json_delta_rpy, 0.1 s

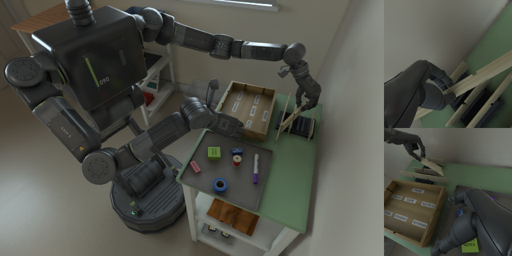R 422 206 966, -44 56 -70, 89 37 -26, 96, tips 15 -12 123, 21 106 124, 4 106 125, -13 107 122, -28 104 102. L 583 516 912, -1 0 -100, -100 6 1, 4, tips 16 -38 125, 23 -57 126, 5 -57 125, -9 -41 58, -20 -38 57. Base. Camera 739 -277 1565, -48 46 -74, 73 68 -5

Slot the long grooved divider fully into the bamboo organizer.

{"left": {"position": {"x": -6.5, "y": -2.5, "z": 1.5}, "rotation": {"roll": 0.0, "pitch": 0.0, "yaw": -6.6}, "grip": 0.00}}
